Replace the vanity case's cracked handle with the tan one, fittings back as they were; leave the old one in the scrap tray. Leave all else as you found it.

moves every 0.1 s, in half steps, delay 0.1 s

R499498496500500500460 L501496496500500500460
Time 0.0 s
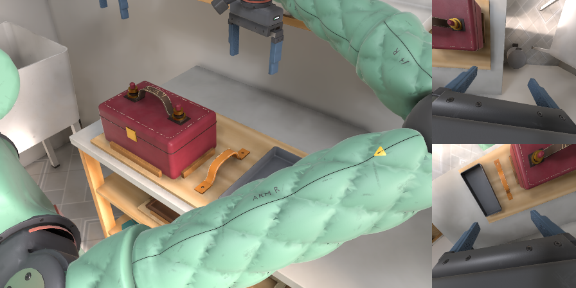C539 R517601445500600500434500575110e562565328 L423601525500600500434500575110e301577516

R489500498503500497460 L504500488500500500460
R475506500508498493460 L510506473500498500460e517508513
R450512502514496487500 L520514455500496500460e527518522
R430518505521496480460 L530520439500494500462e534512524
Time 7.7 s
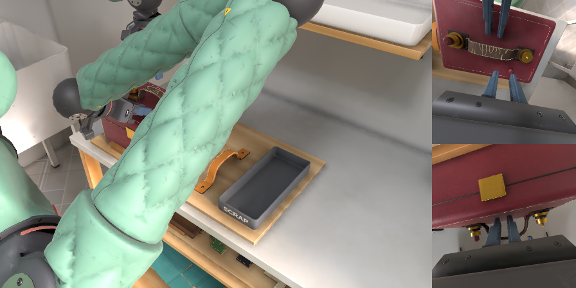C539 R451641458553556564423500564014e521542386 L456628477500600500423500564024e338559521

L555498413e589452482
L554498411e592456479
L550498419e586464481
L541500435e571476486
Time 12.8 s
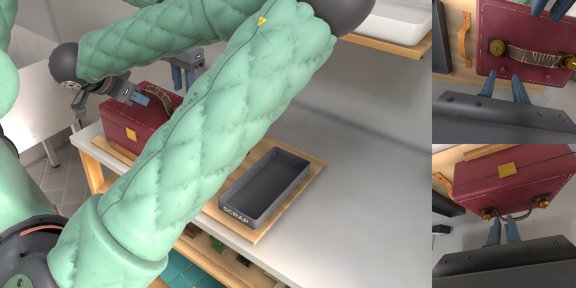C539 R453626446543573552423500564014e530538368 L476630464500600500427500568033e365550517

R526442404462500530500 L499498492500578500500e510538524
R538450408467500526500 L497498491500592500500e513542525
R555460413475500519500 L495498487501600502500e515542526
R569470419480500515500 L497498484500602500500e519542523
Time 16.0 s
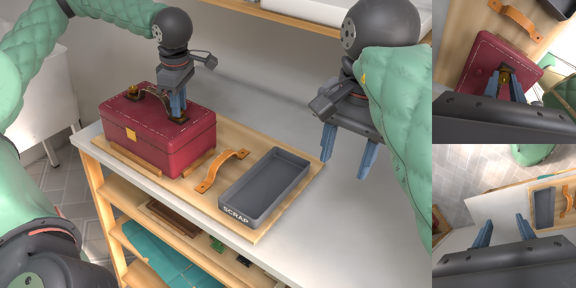C539 R546602360500600500423500564050e556599246 L473638451500600500466500406023e381594536

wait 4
L496498501
R494496502 L494498502
hold
L492498503
hold
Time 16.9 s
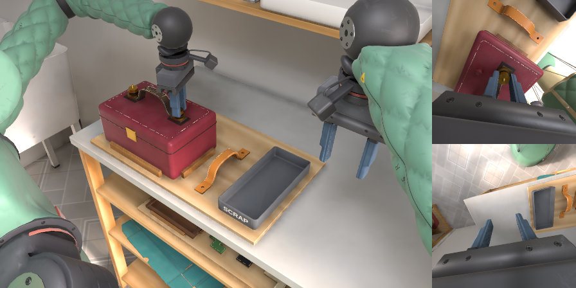C539 R546602360500600500423500564050e556599246 L473638451500600500467500406023e381594536

hold
L494498502500456500500
L494498500500410500500e498478494
L494498500500388500500
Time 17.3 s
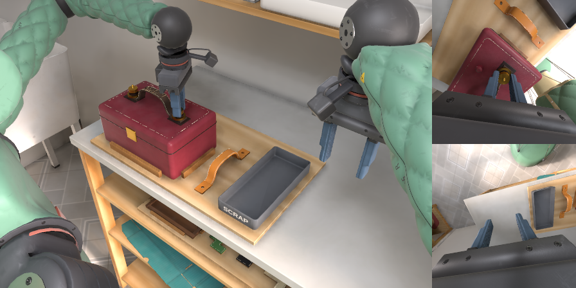C539 R546602360500600500423500564050e556599247 L473638451500600500487500401023e380593536

L493498498501386502500e497464491
L493498498501384502500
L495498498501386502500e497468492
L495498498498384501500
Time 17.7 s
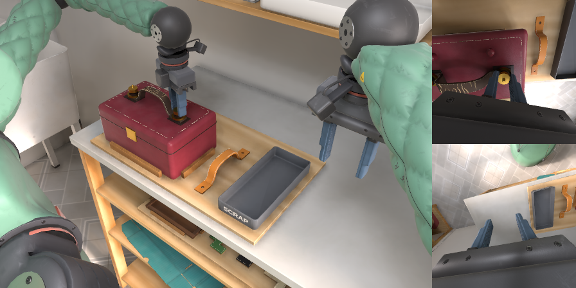C539 R546602360500600500423500564050e556599246 L473638451501600500565500424023e378586534

L495498498498388501500e498468488
L494498496498388501500
L496498495498388501500e498468488
L496498495498388501500
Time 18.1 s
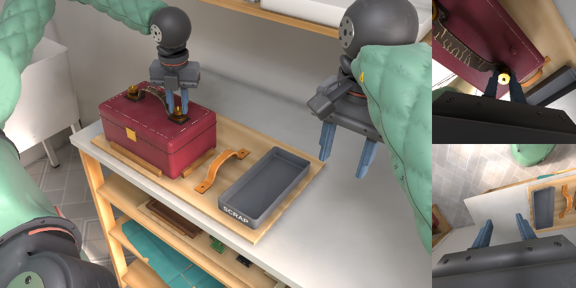C539 R546602360500600500423500564050e556599246 L473638451500600501600500497023e376578531

L498498494498386501500e499464485
L499498496500384500500
L499498496499384498500e499464484
L499498496499382498500e496462482
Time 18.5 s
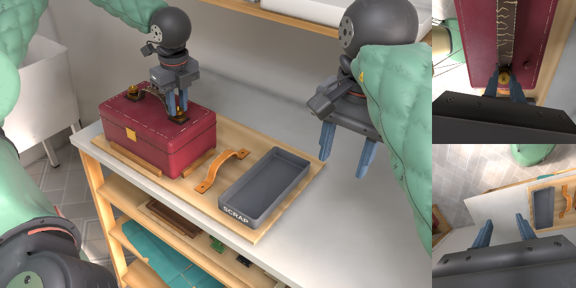C539 R546602360500600500423500564050e556599246 L472638451500600501570500571023e374570528

L499498496499380498500e497458480
L501498497499382498500
L501498497499382498500e498458477
L501498497499382498500
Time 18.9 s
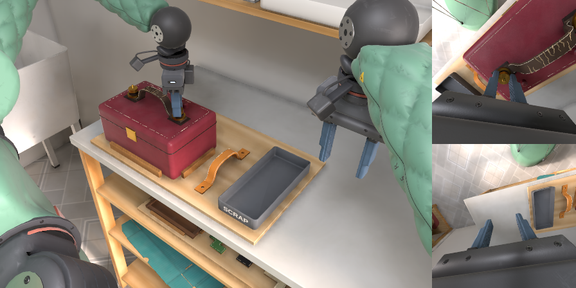C539 R546602360500600500423500564050e556599246 L472638451499600500489500599023e372561524

L500498500499382498500e498454471
L500498500499382498500
L500498500501380497500e500448464
L500498500502382499500
